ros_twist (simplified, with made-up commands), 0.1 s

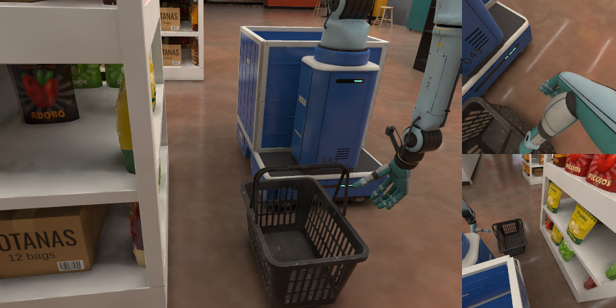R 631 -16 283, -21 -65 -73, -26 76 -60, 114, tips 18 -13 147, 25 124 148, 5 125 149, -15 125 145, -33 123 122. Camera 1485 -627 892, -88 15 -46, 16 99 3

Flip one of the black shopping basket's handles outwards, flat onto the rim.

twist: {linear: {x: 0.009, y: -0.128, z: -0.096}, angular: {x: 0.00, y: 0.00, z: 0.00}}
gripper: {position: 0.114}
thumb: {thumb_x: 0.000, thumb_y: 0.000, thumb_z: 0.000}
index: {index_x: 0.000, index_y: 0.000, index_z: 0.000}
middle: {middle_x: 0.000, middle_y: 0.000, middle_z: 0.000}
ring: {ring_x: 0.000, ring_y: 0.000, ring_z: 0.000}
little: {little_x: 0.000, little_y: 0.000, little_z: 0.000}
